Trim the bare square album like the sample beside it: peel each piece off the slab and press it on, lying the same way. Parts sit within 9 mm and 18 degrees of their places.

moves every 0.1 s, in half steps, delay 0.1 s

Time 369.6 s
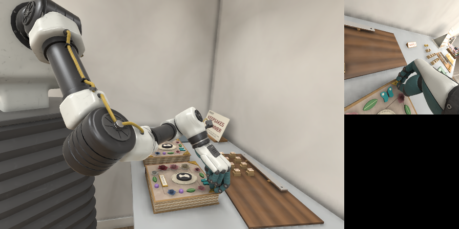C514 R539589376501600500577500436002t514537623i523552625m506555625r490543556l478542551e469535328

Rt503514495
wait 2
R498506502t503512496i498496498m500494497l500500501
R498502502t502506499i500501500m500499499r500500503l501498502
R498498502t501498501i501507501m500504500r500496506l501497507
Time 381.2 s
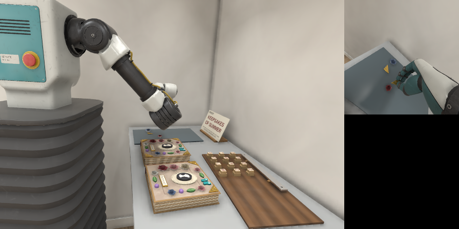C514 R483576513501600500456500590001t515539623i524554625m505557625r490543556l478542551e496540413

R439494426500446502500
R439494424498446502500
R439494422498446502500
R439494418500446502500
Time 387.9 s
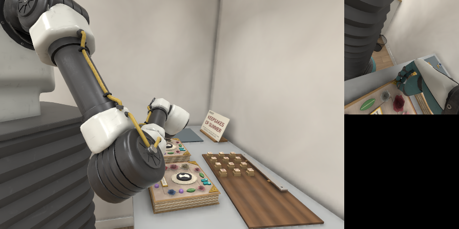C514 R483589408500600500422500562002t514538623i524553625m505556625r490543556l478542551e483541320

hold
R500506502
R500502502t502510497i499497498m500496498r500499502l500499501
R500498502t501501500i500504500m501501500r500499504l501498505
R500490502t501493501i500509501m501506501r500497507
R506474504500498500500t500487501i500512501m501511501r500498508l501498507
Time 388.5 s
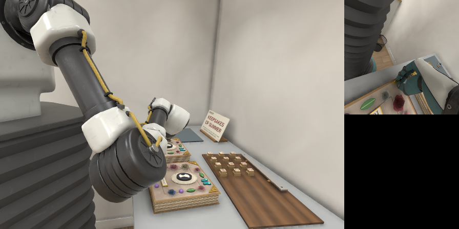C514 R483589408500600500422500562002t515539623i524555625m506557625r490542559l478540554e484541320

R516458503500494500500t500487501i500512500m500511500r500499505
R544452504500488500500t500493500i500507500m500506500r500500502l500499502
R572456501500482500500i500503500r500500501l500500501
R592468494500476500500r500500501
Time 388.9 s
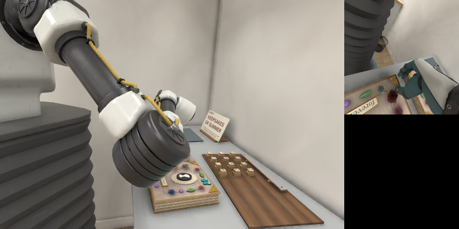C514 R491580408500600500417500556027t515526624i524568625m506568625r490540565l479539559e497529321

R599478482500474500500
R599484468500474500500i500499500
R594486456500474500500
R590490444498476500500
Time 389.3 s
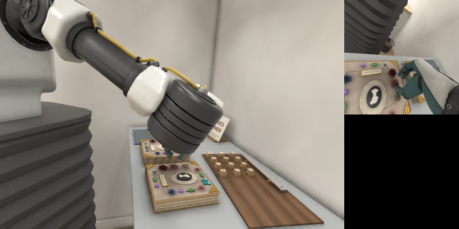C514 R512577403500600500408500540026t515526624i524567625m506568625r490540566l479539559e506517323

R589490434498476500500
R585490427500476500500
R581490421500476500500
R573490417498478498500
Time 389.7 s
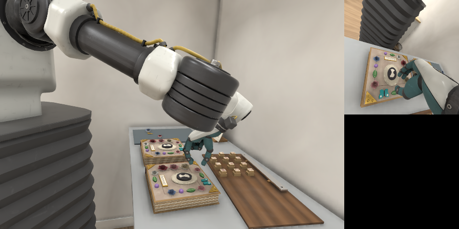C514 R528576390499600500403499526026t515526624i524567625m506568625r490540566l479539559e510510323

R565490417498480498500
R545492434500484500500
R528494455500490500500
R511496480
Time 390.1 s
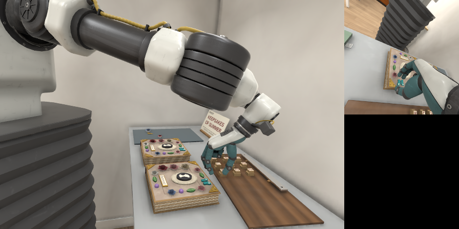C514 R540575375499600500401499514026t515526624i524567625m506568625r490540566l479539559e512502322

R502496494498498498500
hold
hold
hold
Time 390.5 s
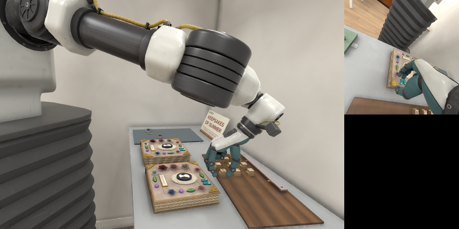C514 R541574374500600500401500512026t515526624i524567625m506568625r490540566l479539559e513501322

hold
R496496498
hold
R496494498
hold
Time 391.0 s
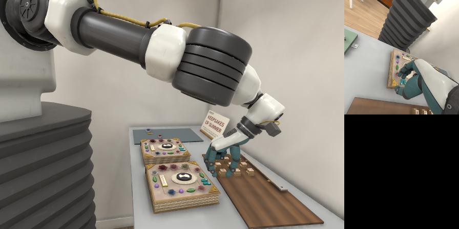C514 R541574373500600499401500512026t515526624i524567625m506568625r490540566l479539559e513500322

hold
hold
B500500502
B502500509
B505500519
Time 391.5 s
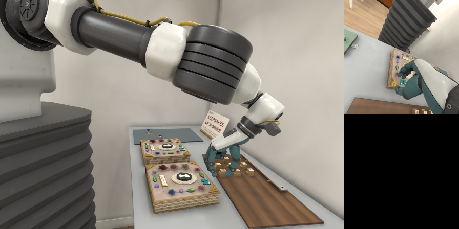C514 R541574373500600499401500512026t515526624i524567625m506568625r490540566l479539559e513500322

B507500529
B509501539
B512501548
B514501557
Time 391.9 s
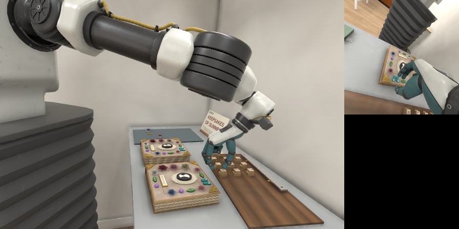C514 R541574386500600500400500505026t515526624i524567625m506568625r490540566l479539559e517500333

B515501564
B517502571
B518502577
B519502580
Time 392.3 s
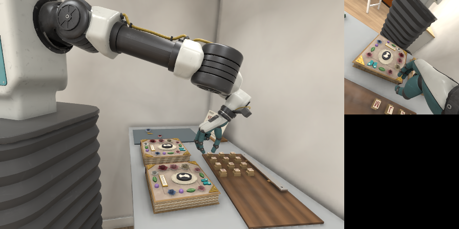C514 R537574423500600500401500484026t515526624i524567625m506568625r490540566l479539559e525500370

B520502583
B521502584
B520502585
B520503585
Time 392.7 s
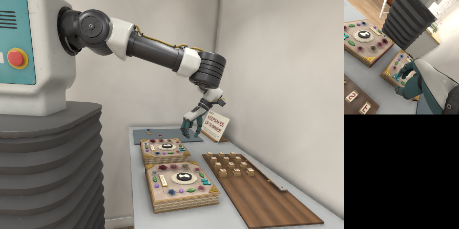C514 R523574463500600499408500461026t515526624i524567625m506568625r490540566l479539559e524500409

B519503581
B519502578
B517501573
B516501567
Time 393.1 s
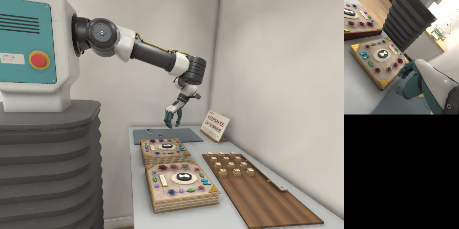C514 R503574493501600499418500443026t515526624i524567625m506568625r490540566l479539559e517500436

B514501561
B513501553
R498496496 B510501542
B508501533
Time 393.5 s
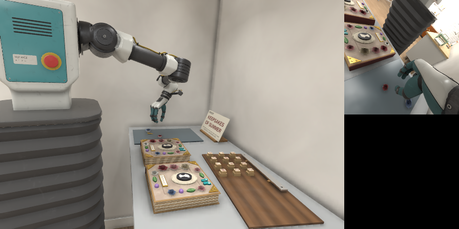C514 R479574518501600499430500428026t515526624i524567625m506568625r490540566l479539559e503500466

B505501524
B503500514
hold
hold
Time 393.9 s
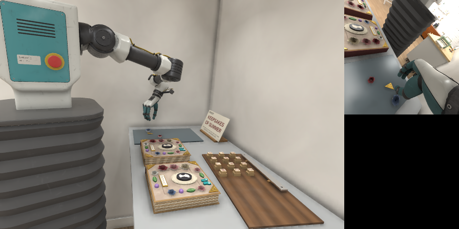C514 R471574524501600500435500424026t515526624i524567625m506568625r490540566l479539559e499500472

hold
hold
hold
hold
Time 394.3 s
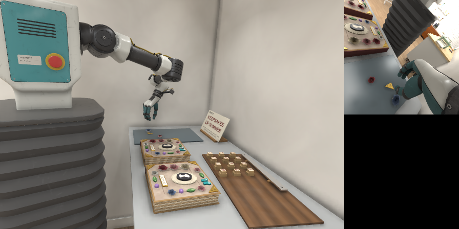C514 R471574524501600500435500424026t515526624i524567625m506568625r490540566l479539559e499500472

R494510498
R490528498
R488552498500498502500
R488568500
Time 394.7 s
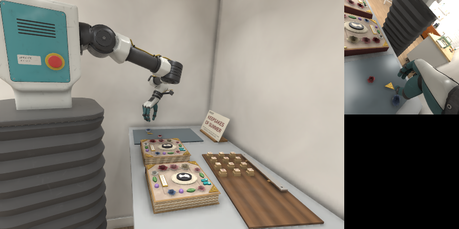C514 R470577524501600500435500424026t515526624i524567625m506568625r490540566l479539559e498504471

R488562498
R492542498
R498518498
R498504498
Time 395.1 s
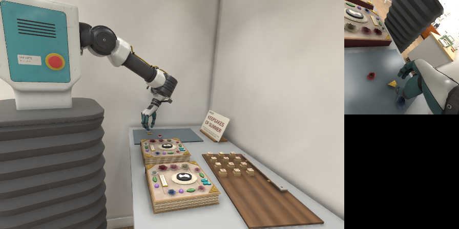C514 R469589524500600500435499424026t515526624i524567625m506568625r490540566l479539559e491519470

hold
hold
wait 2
R500496500
hold
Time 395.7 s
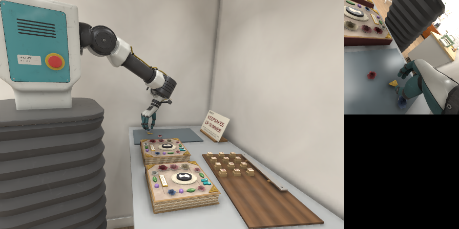C514 R469590524500600500435500424026t515526624i524567625m506568625r490540566l479539559e490520470

hold
hold
R498508498
R498518498
R498526498500498500500
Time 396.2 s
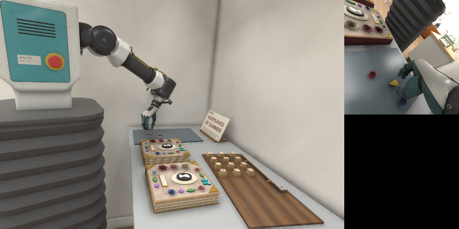C514 R469592524500600500435500424026t515526624i524567625m506568625r490540566l479539559e489522470

R498524498
R498520496
R498512498
R498504498
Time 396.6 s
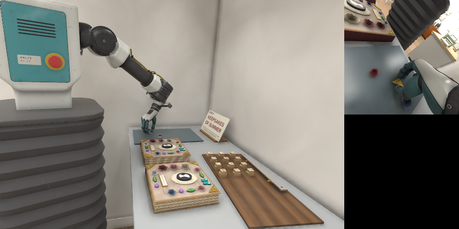C514 R469597524500600500436500423026t515526624i524567625m506568625r490540566l479539559e486525470

hold
hold
Rt500504500i500495500m500495500
hold
Rt500504500i500494500m500494500
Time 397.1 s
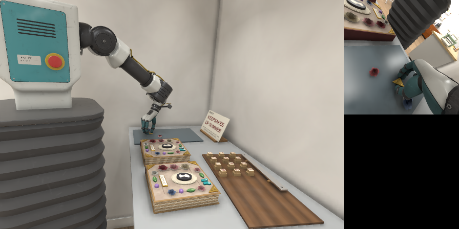C514 R469597524500600500436500423023t515527624i524565626m506566626r490540566l479539559e485526470

Rt500504500i500494500m500494500
Rt500504500i500494500m500494500
Rt500504500i500499500m500494500
Rt500504500m500500499
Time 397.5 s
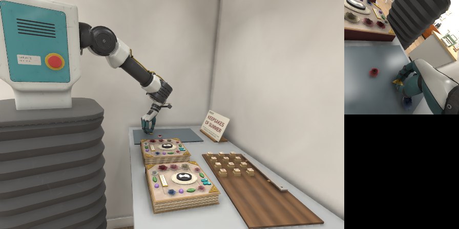C514 R469597524500600500436500423012t515532625i524559626m506559626r490540566l479539559e486526470

Rt500501500i499497499m500498499
Rt500507498i499493498m500495497r500500499l500500499
Rt500506498r500500498l501501498
Rm500493498r500500497
Rt501505498m499494498r500500497l501501498
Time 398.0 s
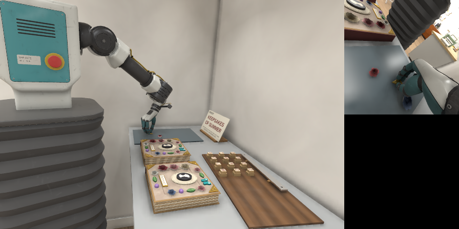C514 R469597524500600500436500423005t515537623i524556625m507559626r490540564l479539558e486526470

Rt501504499i499496499r500500497l500500498
Rt501504499m499494497l500500498
Rt501505499i499496499m500494497r500501498l500500498
Rt501506498i499495498m500493497r500501498l500501498
R500496500t501507498r500501498l500501498
R500492500t501508497i499494498m500492496r500501498l500501498
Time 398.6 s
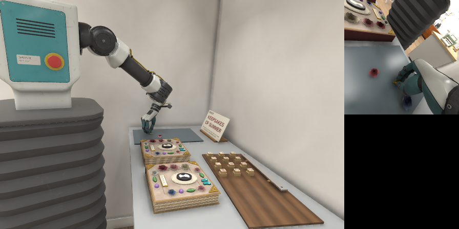C514 R469597524500600500436499423003t515539623i524555625m506558626r490541560l478540554e486526470

R500486500t501509497m500491496r500501498l500501498
R498480498t502511496i498494498r500501498
R498468496r500501498l500501498
R498454496
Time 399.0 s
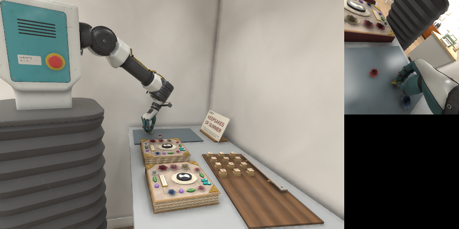C514 R469595524500600500436500423002t515538623i524554625m506557625r490542558l478541552e487525470

R498442498
R498436498
R498434498
R498434498500500498500
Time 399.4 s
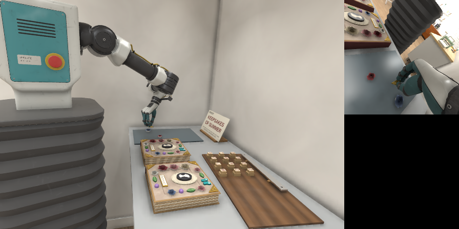C514 R469583524500600500436500423003t515538623i523554625m506557625r490543557l478542551e493515471

R498448498
R498464498
R498480498
R498486498
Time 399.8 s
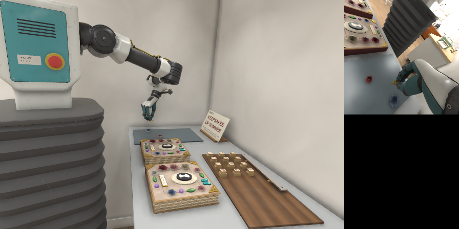C514 R469575524501600500436501423003t515538623i523554625m506557625r490543557l478542551e498504472

R498492498
hold
hold
hold
B497500497
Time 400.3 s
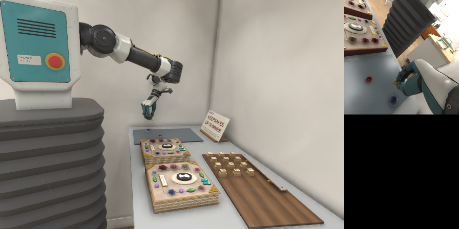C514 R469574524501600500436500423003t515538623i523554625m506557625r490543557l478542551e498502472

B490502489
B479504478
B467507465
B457510454
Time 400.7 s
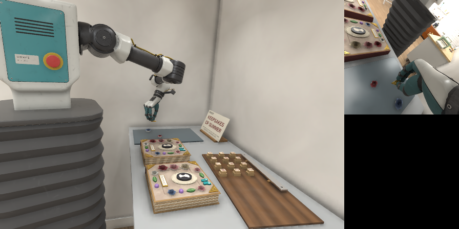C514 R475574517501600499433500426003t515538623i523554625m506557625r490543557l478542551e502502465

B448512444
B441514437
B436515431
B434517428
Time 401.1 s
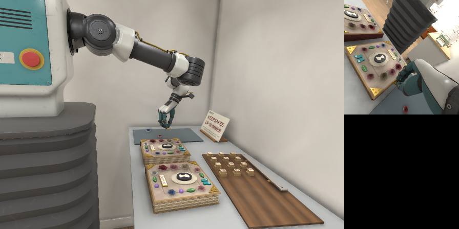C514 R500574479501600500422500438003t515538623i523554625m506557625r490543557l478542551e516501428

R496496498 B433517426
B433517428
B437516431
B442514437
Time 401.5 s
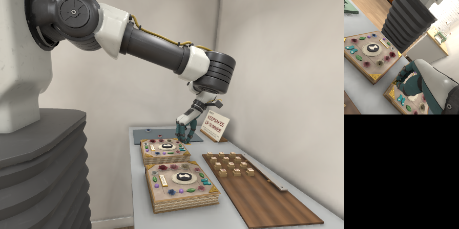C514 R520574428500600500411500455003t515538623i523554625m506557625r490543557l478542551e526502375

B449512444
B456510453
B467508464
B479505477
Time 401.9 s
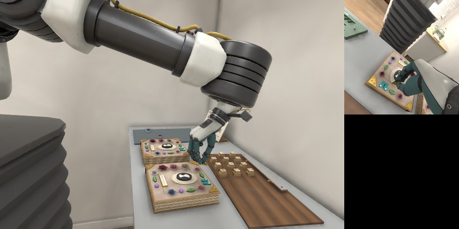C514 R529573387501600500405501470003t515538623i523554625m506557625r490543557l478542551e525503332

B490502489
hold
hold
hold
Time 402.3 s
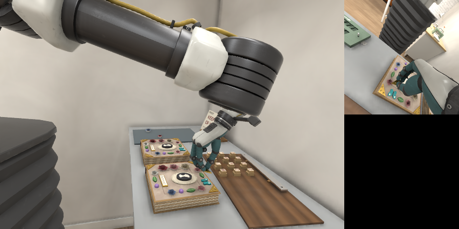C514 R530574381500600500404500473003t515538623i523554625m506557625r490543557l478542551e524503321

hold
hold
hold
hold
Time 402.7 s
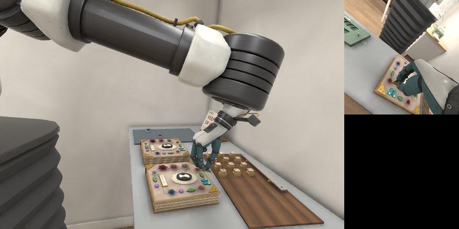C514 R530574381501600500404500472003t515538623i523554625m506557625r490543557l478542551e524502321

hold
hold
R484500497500494500500
R466502489500486500500
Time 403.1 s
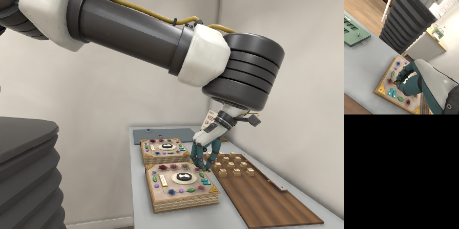C514 R530574380501600500404500472003t515538623i523554625m506557625r490543557l478542551e524502321

R437506480500472500500
R415510471500460500500
R400514462500452500500
R398514456500450500500
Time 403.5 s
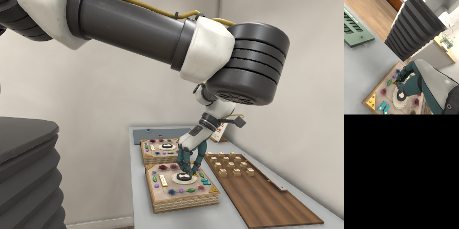C514 R516576376501600500412501452003t515538623i523554625m506557625r490543557l478542551e525499319

R400516452500452502500
R410516452500456502500
R438514462500468502500
R461512478500480502500
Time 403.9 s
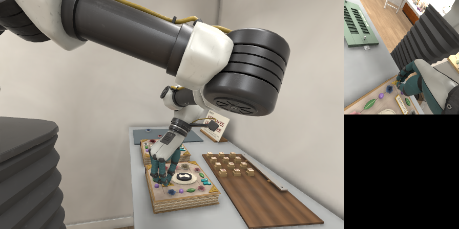C514 R497580366500600500434500425003t515538623i523554625m506557625r490543557l478542551e523505314

R484510491
R492508498
R498506500
R498504502
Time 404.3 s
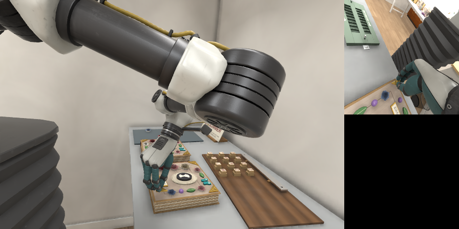C514 R495582365500600500436500423003t515538623i523554625m506557625r490543557l478542551e521510313

hold
hold
hold
R498508502498500498500
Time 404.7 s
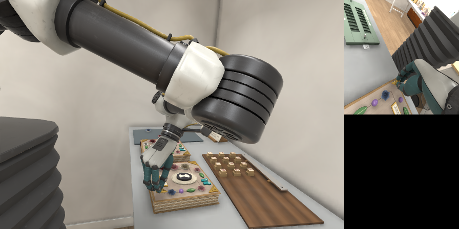C514 R495583365500600500436500423003t515538623i523554625m506557625r490543557l478542551e521511312

R498516502
R498522502
R498520500
R496520500
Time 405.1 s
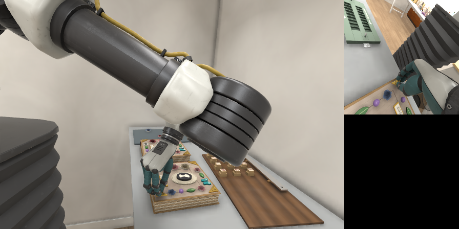C514 R495587365500600500436500423003t515538623i523554625m506557625r490543557l478542551e517518311

R498516500
R498512502
R498510502t501511496r499501499
Rt501512495
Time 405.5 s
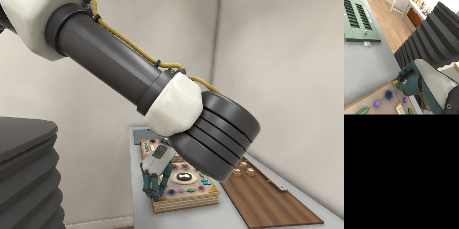C514 R494589365501600500437500423003t515538623i523554625m506556625r490543556l478542551e514524311

R498510502500500500500
hold
hold
R500506502
R498502502t501508497i499497498m500495497r500499502l500499501
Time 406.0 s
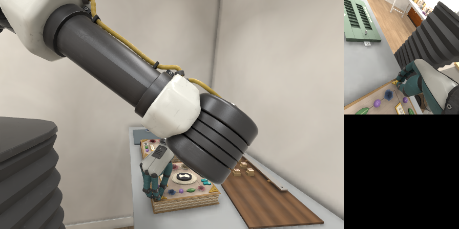C514 R494589365501600499437500423003t515537623i523554625m506556625r490543556l478542551e513524311

R498496502t500501500i500503500m500501499r501497504l501497503
R498490502t500493502i501509501m500507500r500498506l501498505
R500476504500502500500t500479502i501521501m500518500r500499504
R504466510500506500500t500467501i500528501m500532500r500500503l500500503
